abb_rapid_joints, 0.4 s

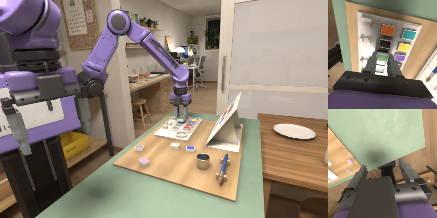R joints 135 12 62 81 104 103 -156, 489 -14 230, 0 0 -100, 0 -100 0, 94. L joints 157 19 -46 109 19 -49 -114, 340 557 52, 0 0 -100, 96 28 0, 31. Torso joints 674. Base. Camera 846 -93 371, -66 69 -31, 73 68 -5
T_ROB_R: MoveAbsJ [135.4,11.9,62.2,81.0,104.2,102.6,-156.3], vmax, fine, tool0;
T_ROB_R: g_MoveTo 94.0;
T_ROB_L: MoveAbsJ [157.5,18.9,-46.3,109.2,18.7,-49.3,-114.2], vmax, fine, tool0;
T_ROB_L: g_MoveTo 31.1;
Set_torso [674.4];
Set_base [0.0,0.0,0.0];

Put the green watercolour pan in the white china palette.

T_ROB_R: MoveAbsJ [135.4,11.9,62.1,81.0,104.2,102.6,-156.3], vmax, fine, tool0;
T_ROB_L: MoveAbsJ [157.0,19.3,-46.1,109.0,18.5,-48.5,-114.5], vmax, fine, tool0;
T_ROB_L: g_MoveTo 24.2;
Set_base [-0.2,0.0,0.0];
